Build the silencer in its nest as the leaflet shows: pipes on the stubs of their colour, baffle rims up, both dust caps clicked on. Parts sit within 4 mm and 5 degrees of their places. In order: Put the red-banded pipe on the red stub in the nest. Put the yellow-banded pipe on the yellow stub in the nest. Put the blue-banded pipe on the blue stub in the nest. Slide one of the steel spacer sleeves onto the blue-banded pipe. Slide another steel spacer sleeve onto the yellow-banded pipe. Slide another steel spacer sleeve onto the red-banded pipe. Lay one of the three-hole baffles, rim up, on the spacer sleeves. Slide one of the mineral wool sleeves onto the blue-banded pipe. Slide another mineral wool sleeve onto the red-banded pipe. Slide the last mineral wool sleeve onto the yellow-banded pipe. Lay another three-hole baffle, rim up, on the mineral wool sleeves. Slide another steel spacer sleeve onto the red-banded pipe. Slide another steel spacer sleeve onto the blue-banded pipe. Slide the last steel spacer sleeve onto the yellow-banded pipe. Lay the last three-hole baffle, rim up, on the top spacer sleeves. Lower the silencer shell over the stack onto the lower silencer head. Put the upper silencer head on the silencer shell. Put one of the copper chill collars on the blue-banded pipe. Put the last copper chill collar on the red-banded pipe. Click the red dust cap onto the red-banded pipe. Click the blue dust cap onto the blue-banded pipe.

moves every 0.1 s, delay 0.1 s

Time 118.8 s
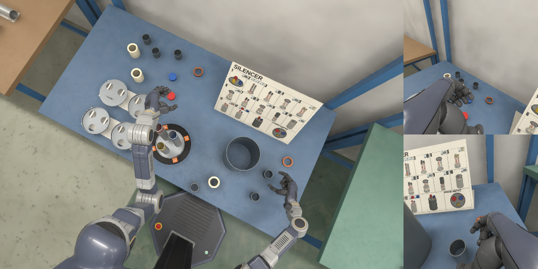C580 R587798251447571547567501574042t515508625i515586626m506543575r490540566l479539560e539747159 L470730327557577530546500411049t515485624i521421625m504421626r487421621l473419609e450744230

R489515510
R492511506
R494505503
R498501500
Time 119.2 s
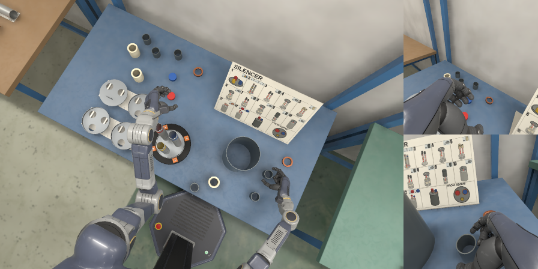C580 R582805256448571547567500574042t515508625i515586626m506543575r490540566l479539560e541747159 L470730327557577530546500411049t515485624i521421625m504421626r487421621l473419609e450744230

hold
hold
Rt500503500i500498500
Rt500511500i500490500
hold
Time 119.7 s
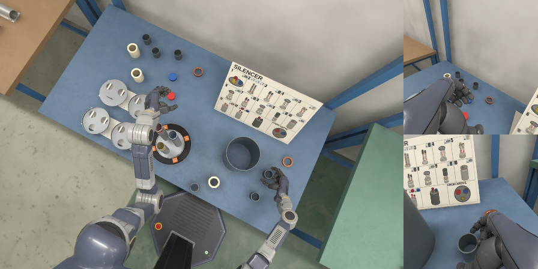C580 R582805256448571547567500574040t515509625i515585626m506543575r490540566l479539560e541747159 L470730327557577530546500411049t515485624i521421625m504421626r487421621l473419609e450744230

Rt500510500i500489500
Rt500509500m500501500
Rt500502500i500493500
Ri500495499
